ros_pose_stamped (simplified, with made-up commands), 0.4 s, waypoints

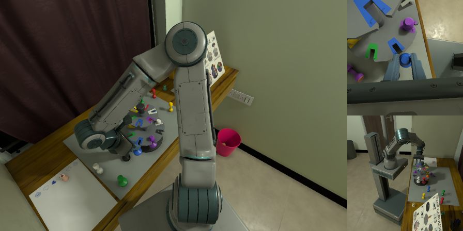R 363 67 124, 12 -49 -86, -97 -23 0, 21. Base. Camera -10 109 696, 56 -34 -75, -52 -85 0
pose: {position: {x: 0.3634, y: 0.0667, z: 0.1242}, orientation: {x: 0.759, y: -0.597, z: 0.203, w: 0.162}}
gripper: {position: 0.0207}
base: {forward: 0.0000, left: 0.0000, turn_left: 0.000}

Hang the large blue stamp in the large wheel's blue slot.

pose: {position: {x: 0.3681, y: 0.0624, z: 0.1212}, orientation: {x: 0.757, y: -0.599, z: 0.204, w: 0.162}}
gripper: {position: 0.0158}
